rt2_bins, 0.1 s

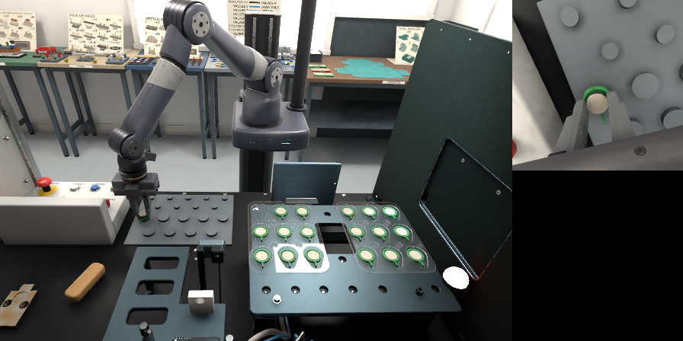R 457 -353 38, 0 0 -100, -1 100 0, 24. Base. Camera 1140 -66 646, -83 4 -56, 3 100 4

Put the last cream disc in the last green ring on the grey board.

0 128 128 127 128 128 128 203 128 128 128
